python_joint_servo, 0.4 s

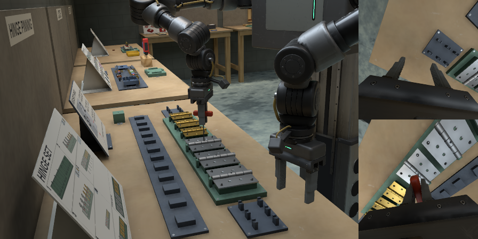R joints 89 23 -121 132 -66 -22 -113, 343 -190 115, 0 0 -100, 80 60 0, 15. L joints 93 40 -125 107 -58 -7 -25, 466 306 104, 0 0 -100, -1 -100 0, 66. Torso joints 923. Base. Camera 1050 781 514, -51 -80 -31, -83 55 -6
right.servo_j([1.547, 0.410, -2.119, 2.300, -1.149, -0.378, -1.967])
right.gripper.move(0.015)
left.servo_j([1.615, 0.691, -2.174, 1.871, -1.008, -0.126, -0.445])
left.gripper.move(0.066)
torso.move(0.923)
base.move(0.000, 0.000, 0.000)

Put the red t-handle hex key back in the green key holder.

right.servo_j([1.564, 0.411, -2.113, 2.314, -1.156, -0.364, -1.952])
right.gripper.move(0.000)
